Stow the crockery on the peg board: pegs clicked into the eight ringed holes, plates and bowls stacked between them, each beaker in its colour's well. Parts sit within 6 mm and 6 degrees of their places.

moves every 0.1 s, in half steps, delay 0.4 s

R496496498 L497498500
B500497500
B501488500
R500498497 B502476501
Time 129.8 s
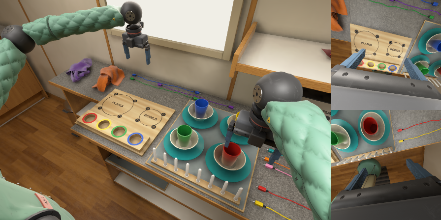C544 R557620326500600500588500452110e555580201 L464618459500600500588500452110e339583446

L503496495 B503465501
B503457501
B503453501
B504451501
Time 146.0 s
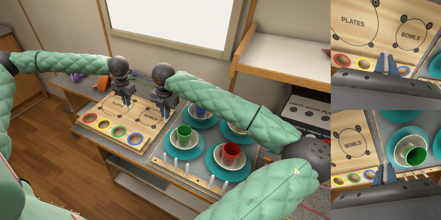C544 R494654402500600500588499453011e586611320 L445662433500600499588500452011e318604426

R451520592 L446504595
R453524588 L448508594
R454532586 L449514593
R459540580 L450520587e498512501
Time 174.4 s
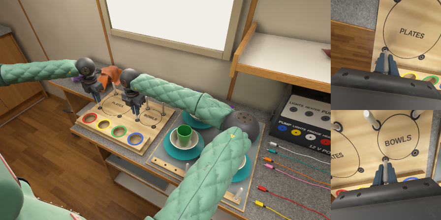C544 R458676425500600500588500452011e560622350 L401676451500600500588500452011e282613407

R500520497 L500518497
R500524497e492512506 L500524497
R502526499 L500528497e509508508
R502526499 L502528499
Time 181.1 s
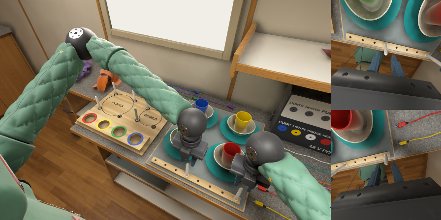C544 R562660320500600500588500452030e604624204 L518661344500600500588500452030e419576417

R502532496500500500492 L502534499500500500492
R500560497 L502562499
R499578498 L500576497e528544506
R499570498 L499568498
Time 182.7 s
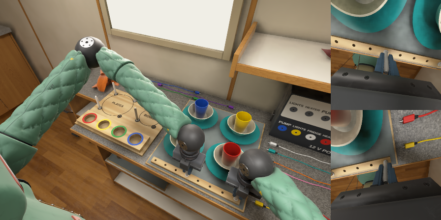C544 R562679320500600500588500452011e603627201 L519679344500600500588500452011e425586419

R468432531 L475446523
R450434553e525482591 L454450545e440480518
R437442569 L438460560e419488527
R429450578 L429468571e407498532
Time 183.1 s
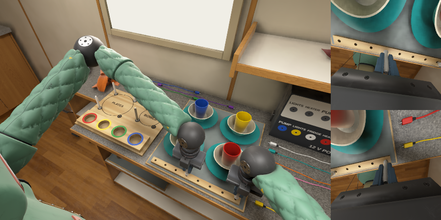C544 R561670322500600501588500452011e603626203 L517672345500600500588500452011e422584419

R425460579 L426476573e403502530
R427468578 L427484572e405506526
R428472579 L429488571e406514525
R425474582 L426490573e400516522
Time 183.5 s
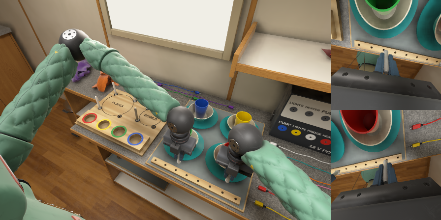C544 R550660334500600500588500452011e609622225 L507665356500600500588500452011e405580424

R425476582 L426492573e401516518
R423478583 L424496575e400518514
R423478583 L425496576e398520511
R423480583 L424496575e400524507
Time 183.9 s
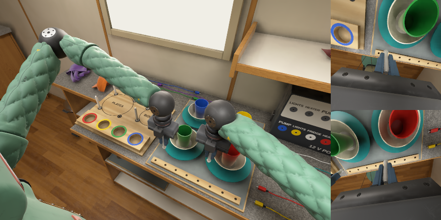C544 R533654353500600500588500452011e609618252 L490663374500600500588500452011e383580429

R423480583 L426494573e402524503
R425480582 L426496573e408524498
R426484581 L427498572e408526495
R423488583 L426496573e408530492
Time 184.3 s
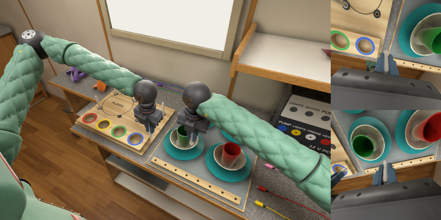C544 R517650371500600500588500452011e605614279 L474663390500600500588500452011e360583431

R423494583 L426498573e412530489
R425504582 L427500575e413532488
R426514581 L427504575e421530485
R433532576 L430506572e425530484
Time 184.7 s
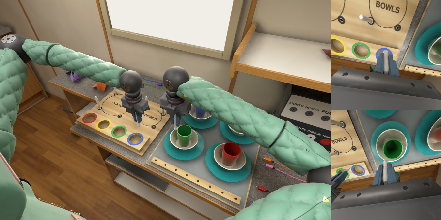C544 R502648388500600500588500452011e596610303 L459662405500600500588500452011e339588429

R439550568 L430510570e432532483
R452574555 L432518568e438534484
R465586539 L438526563e449532485
R482582520 L457532545
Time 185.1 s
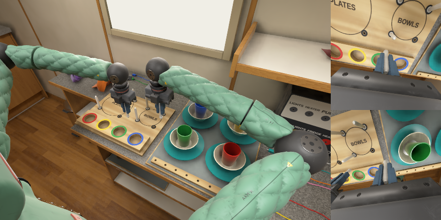C544 R487653405501600500588499452011e584610323 L444664421500600500588499452011e321593425

R494560505 L479534522
R502540499 L492528506
R502520496 L499518498
R500512497 L500512497
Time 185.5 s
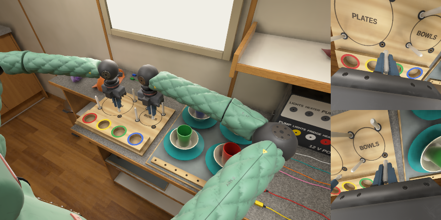C544 R480668413501600500588499452011e577618332 L433669432500600499588500452011e309599421

R500510497 L500510497
R500506497
L500500497
hold
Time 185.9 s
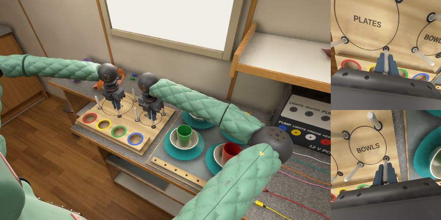C544 R480675413500600500588500452011e577622333 L432675433500600500588500452011e308602421

hold
hold
L502496499
R503498497 L503496497
R505498496 L505496496
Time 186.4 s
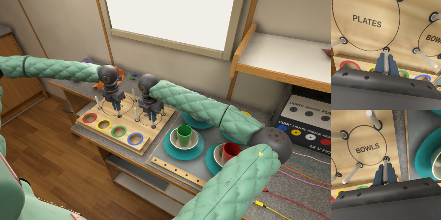C544 R480676413500600500588500452011e577623333 L432676433500600500588500452011e308602422

L505496496
hold
hold
R500504497 L499504496
R499510496 L496510495
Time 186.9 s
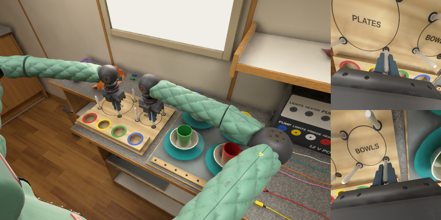C544 R481676413500600500588500452011e578623332 L433676433500600500588500452011e308602422

R499514496 L496514495
R500514497 L500514497
R502516499 L500516497
R502520499 L500520497e511506507
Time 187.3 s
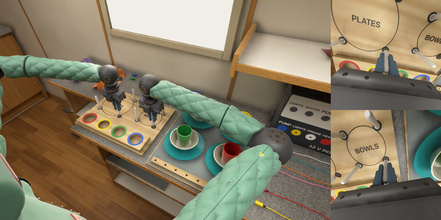C544 R481677412500600500588500452011e578624332 L432677433500600500588500452011e308603422

R500524497 L500522497
R500528497 L500526497
R500528497 L500526497
R500520497 L500518497
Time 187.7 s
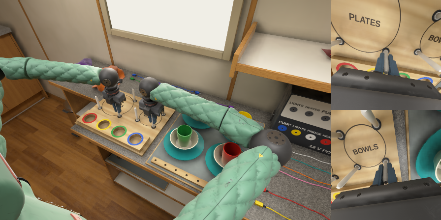C544 R480680412500600500588500452011e578625332 L432680433500600500588500452011e308604422

R500506497 L500504497
R500496497 L500494497
R500494497 L500492497
hold
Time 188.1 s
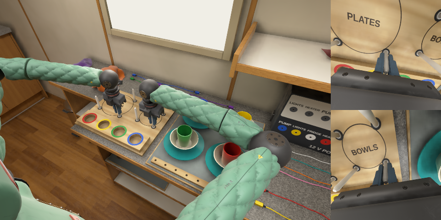C544 R480681412501600501588500452011e578626332 L432681433500600501588500452011e309604422

hold
L500494497
R500498497500500500515 L500496497502500499515
hold
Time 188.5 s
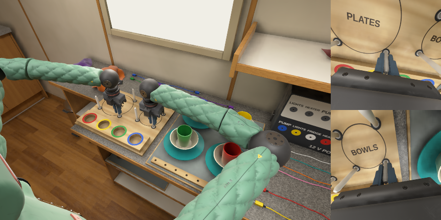C544 R480681413500600500588500452011e578626332 L432681433500600499588500452011e308604422

hold
hold
R500496497 L500496497
R500482497 L500482497
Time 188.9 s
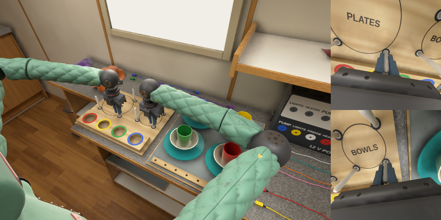C544 R480681412500600500588500452026e578626332 L432681433500600500588500452011e308604422

R500460497 L500462497
R500428497e495464504 L500430497e505472496
R503406495 L503406495
R516402487 L516400487
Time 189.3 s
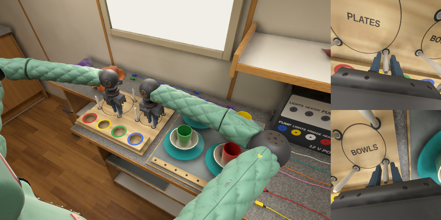C544 R480680412500600500588500452026e578626332 L432680433500600500588500452026e308604422

R531414478500500500540 L534412478498500501540
R558434463500500500540 L561432464498500501540e565460519
R579446448500500500540 L583446453501500502540e585458526
R593464437500500500540 L597464442501500502535e602464530
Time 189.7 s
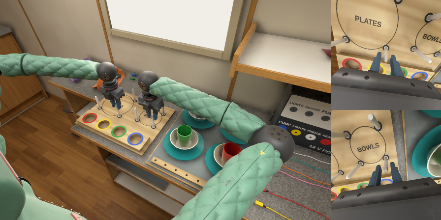C544 R481664412500600500588500452026e578616331 L433664432501600500588500452026e308597420

R595474436500500500537 L599476438e606472529
R595482436 L597484439e608474525
R594488434 L597488442e610476521
R595490436 L599488441e615478518
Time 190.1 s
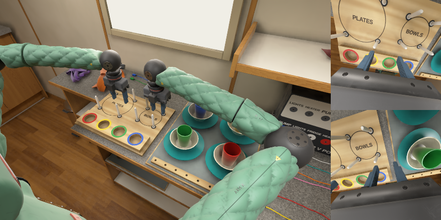C544 R496653402500600500588500452066e588612317 L449653423500600500588501452074e323589425

R596490435 L600488439e619482514
R596490435 L600490439e618486509
R596490435 L599492441e617488505
R595492436 L597494442e618490499
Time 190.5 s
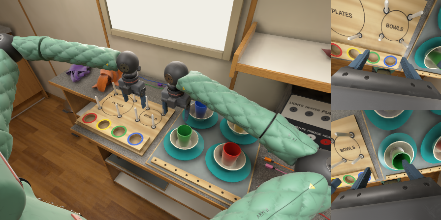C544 R513650391500600500588500452088e599613297 L466651413499600500588501453089e345582428

R593496437 L596496440e618494497
R592502438 L594502441e613500493
R592506438 L595508443e618506489
R584518442 L590520445e611514487
